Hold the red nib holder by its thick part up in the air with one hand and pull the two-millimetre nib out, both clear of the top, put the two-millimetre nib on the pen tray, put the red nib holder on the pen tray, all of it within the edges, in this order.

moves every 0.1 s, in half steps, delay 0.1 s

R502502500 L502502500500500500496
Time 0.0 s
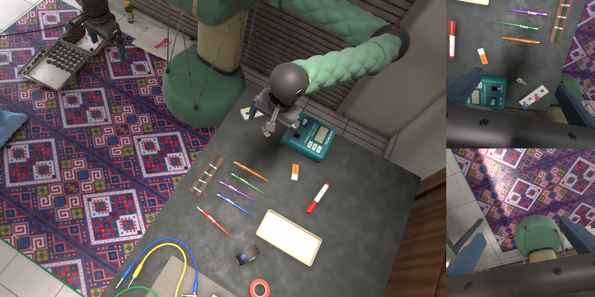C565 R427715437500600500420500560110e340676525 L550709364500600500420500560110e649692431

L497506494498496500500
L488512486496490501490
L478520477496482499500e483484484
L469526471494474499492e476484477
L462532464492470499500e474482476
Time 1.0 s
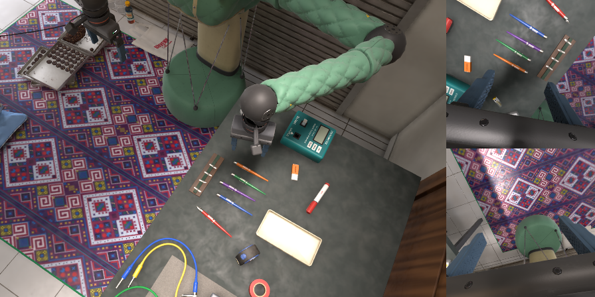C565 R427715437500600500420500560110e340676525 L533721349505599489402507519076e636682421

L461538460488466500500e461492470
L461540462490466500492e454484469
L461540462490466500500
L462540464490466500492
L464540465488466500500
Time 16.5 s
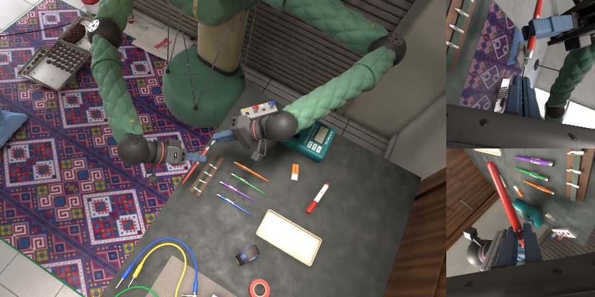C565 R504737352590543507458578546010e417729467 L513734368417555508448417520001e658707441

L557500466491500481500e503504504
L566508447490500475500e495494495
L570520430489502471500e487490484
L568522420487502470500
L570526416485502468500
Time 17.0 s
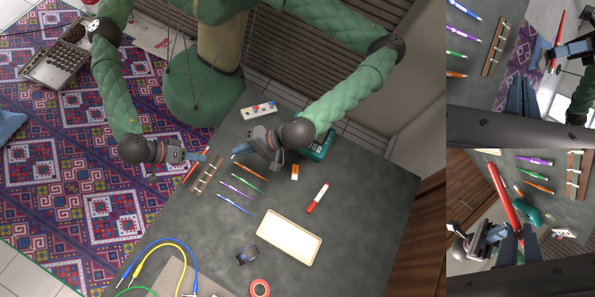C565 R504737352590543507458578546010e417729467 L531737352431572503431433528001e657707440

L567528414485502468500
L567530414485500468500
L567534414486500466500
L564536417487502468500
L561538415485502468500
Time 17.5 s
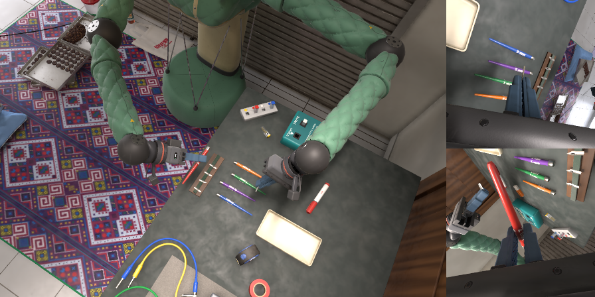C565 R504737352590543507458578546010e417729467 L549745329454589494416459536001e650702432

L561544415485502468500
L559550416485500468500e459478462
L556556420485500468500e459478462
L551558427485502468500
L541564443487502472500
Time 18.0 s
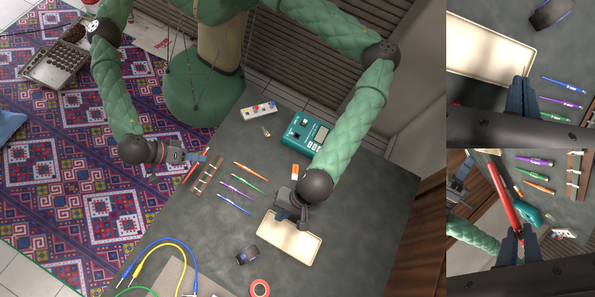C565 R504737352590543507458578546010e417729468 L563758308478596484409486540001e643698425

L530564459489500480500
L520562473492500489500
L508552489
L502540498
L500526502
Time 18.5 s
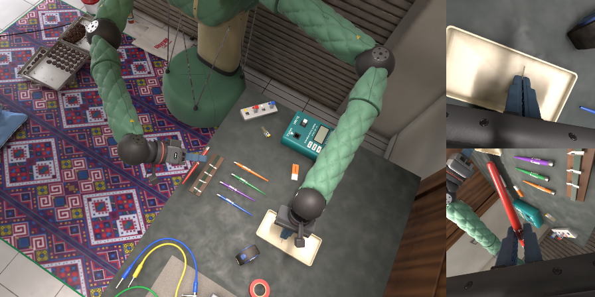C565 R504737352590543507458578546010e416730468 L569774299490597479409499541001e637699419

L500514502
hold
hold
hold
L500500502500500498511
hold
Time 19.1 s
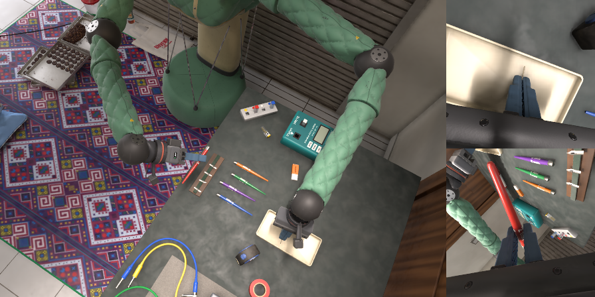C565 R504736352590543507458579546010e417729468 L569776299490597478409500541001e636699419

L500500502500500500500
hold
L498490502
L498472502
L495450507
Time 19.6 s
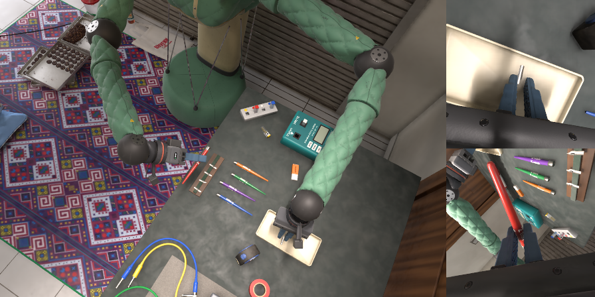C565 R504737352590543507458578546010e417730468 L569775299490597479409500541012e636699419

L486432516500500502503e503484504
L473424531503502506504
L457422545503504508500
L447428559506506509503
L439432564506506509500
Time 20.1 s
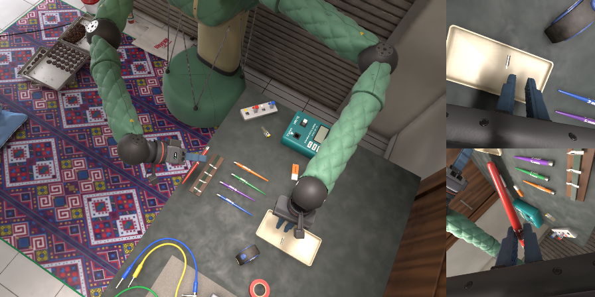C565 R504736352590543507458579546010e416730468 L564758305487597480409496542016e640697422

L436442567508504509500
L432446570508504511500
L429448572506506511504
L429452572506506511500e500490502
L429454574508504511503e495486497
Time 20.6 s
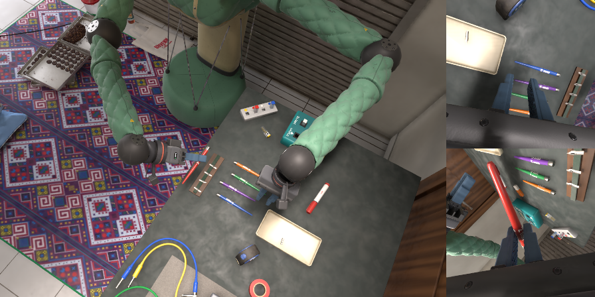C565 R504737352590543508458578546010e417729467 L546742323477596486412486546023e643697425

L427456575508504509500
L425462577506506509500
L425466575506506511500
L427470573506506511500
L426474571508504511500
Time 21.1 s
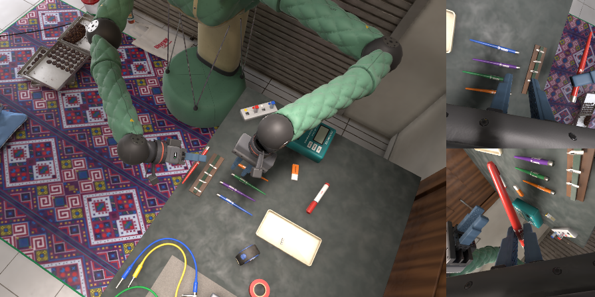C565 R504736352590543507458579546010e417729467 L525730344467594493417474549026e642694424

L435484561505504507503e486486488
L443492552503504506500e486486488
L454500540503502506500e488490490
L468512527e488494490
L480514515e489492492
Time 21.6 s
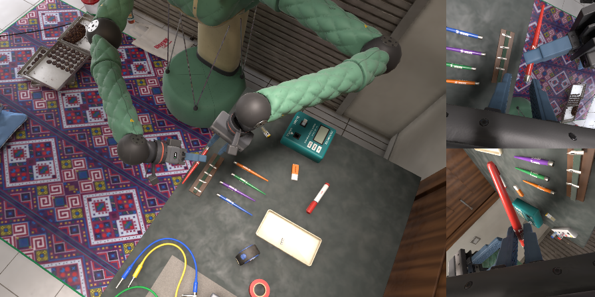C565 R504736352590543507458579546010e417729467 L510728358461592497420468550029e639692422

L491508508e493492495
Le495496497
hold
hold
L492514501500500500494
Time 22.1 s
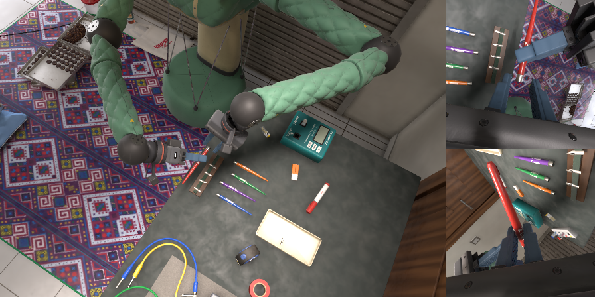C565 R504737352590543507458578546010e417729467 L508729359461592497420468550029e639691421

L488528500
L488528500
L492518501
L496510503
hold
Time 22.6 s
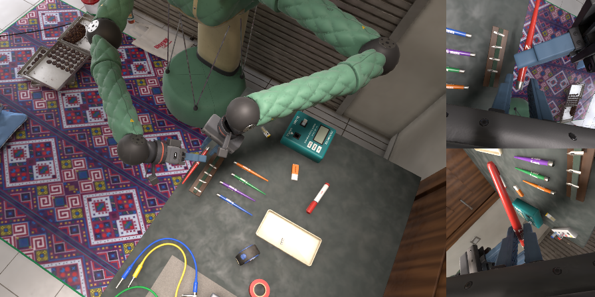C565 R504737352590543507458578546010e417729467 L505734358461592498420467550023e637692420

hold
L499498504498500500477
hold
L500500502
hold
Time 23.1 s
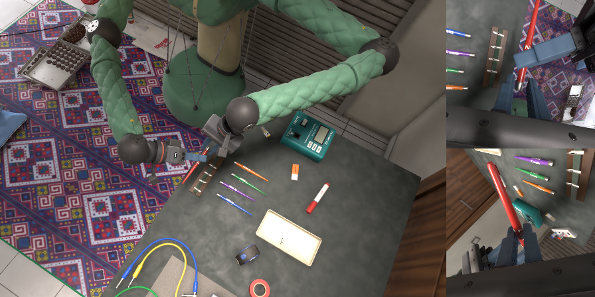C565 R504736352590543508458579546010e417729467 L505735359461592497420468550011e637692420

R500500502500500500518
hold
hold
hold
R497498505 L502500502
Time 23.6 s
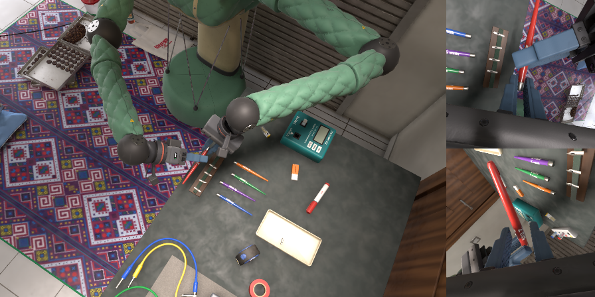C565 R504737352590543508458578546028e417729467 L505735358461592497420468550010e637692420

R481492505 L515508492
R459484507 L529516481
R440476506 L540520471500492498500
R432472507 L543518467499482496500
R430472507 L543516467499474492500
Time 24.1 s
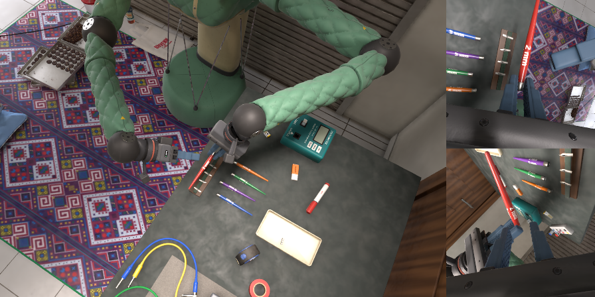C565 R494733353590543507458578546028e410727469 L512738353462592496418468547010e640694422

R433474509 L543514467498468490500
R445478509 L541512467496464490500
R454482505 L541512467496464490500
R466484505 L543512465496464490500
R472488504 L543512465499464492500
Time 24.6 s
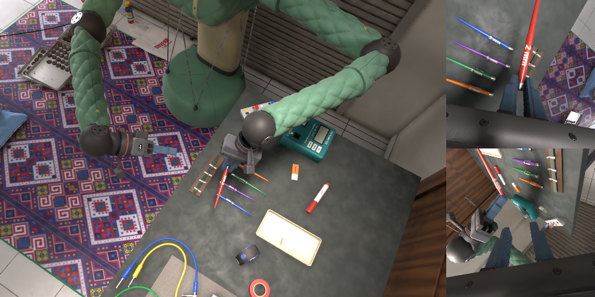C565 R479727354590543507458578546028e403725471 L524742344473595484405476520010e642696424

L541514467498464490500
R496500503 L541514467496466490500
L540514469496466490500e493490495
L542514469498464490500
L542512469498464490500
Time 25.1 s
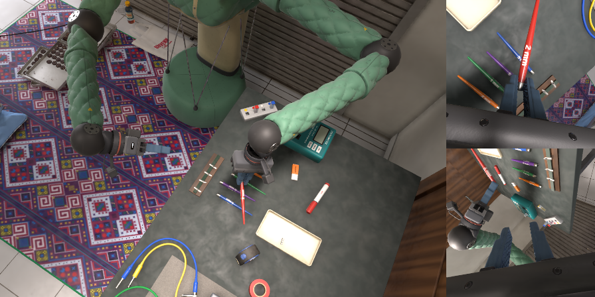C565 R476726354590543507458578546028e402724472 L534745335486596476402483491010e642696424

R499500504 L540516469496466490500
L540516469496466490500
L540516469496464490500
L540518471498464490500
L540520471498464490500
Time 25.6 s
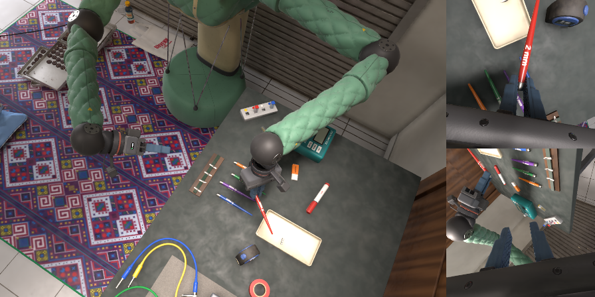C565 R476726354590543508458578546028e402724472 L546750325504596473411492456010e639695421

L538520472496466490500
L536520474496466490500e477488481
L537524476498464490500e472486478
L533526477499466492500e472490478
L531530479497466492500
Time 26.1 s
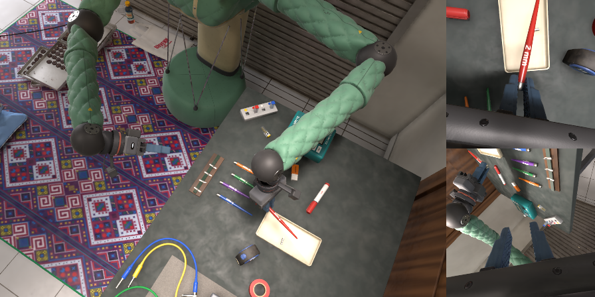C565 R476726354590543508458578546028e402724472 L556757317521595476430498429010e634693417

L531534481496468490500
L528544483499476492500
L522550484499486496500
L515550490498494498500
L507546495
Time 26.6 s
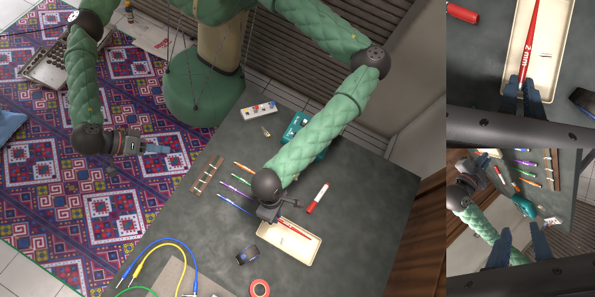C565 R476726354590543508458578546028e402724472 L564768311532593481447501415010e630694414

L504538499
L500524502e486496490
L499512504
hold
hold
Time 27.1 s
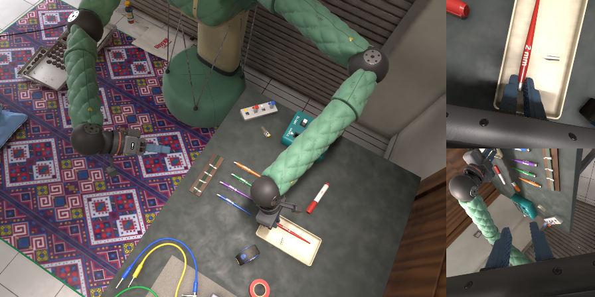C565 R476726354590543508458578546028e402724472 L564776311532593480447500415010e629695413

hold
hold
hold
L500500502500500500510
hold
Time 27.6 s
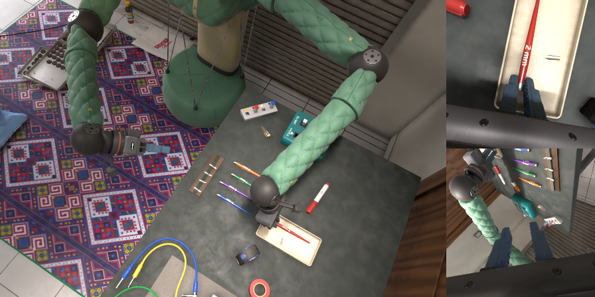C565 R476726354590543508458578546028e402724472 L564776311532593480447500415012e629695413

hold
hold
L500490502
L500472502
L498452502
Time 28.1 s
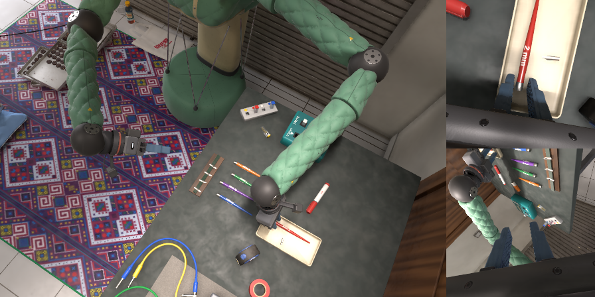C565 R476726354590543508458578546028e402724472 L564773311532593480447500415020e629694413

L499440506
L498434512
L495432521
L494438527
L493448532
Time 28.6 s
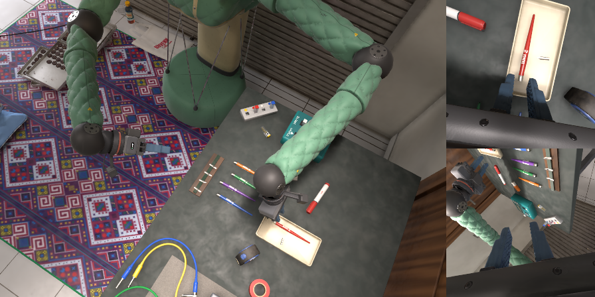C565 R476726354590543508458578546028e402724472 L563758314532593480447500415020e632693416

L493460532e507490507
L495472529
L495482521
hold
hold
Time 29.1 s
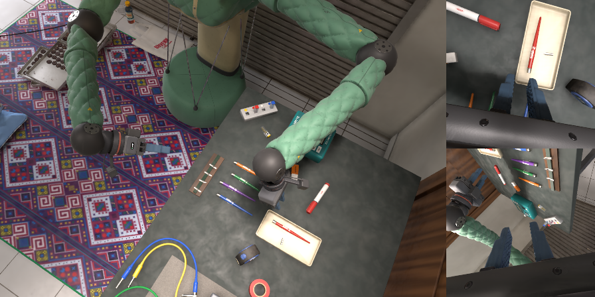C565 R476726354590543508458578546028e402724472 L562749320532593480447500415020e635692418

L498500502
hold
hold
hold
hold
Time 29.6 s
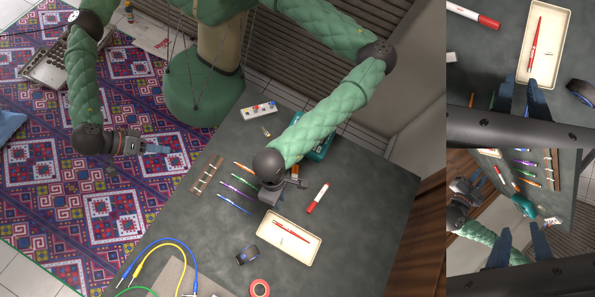C565 R476726354590543508458578546028e402724472 L562749320532593480447500415020e635692418

hold
hold
hold
hold
hold
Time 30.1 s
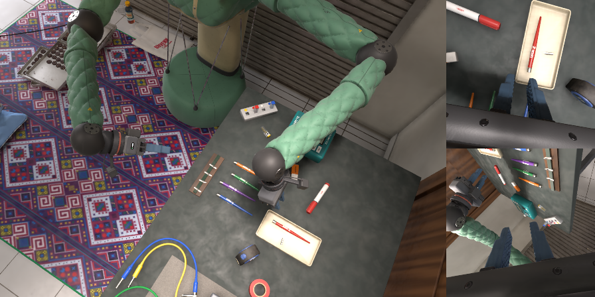C565 R476726354590543508458578546028e402724472 L562749320532593480447500415020e635692418

done
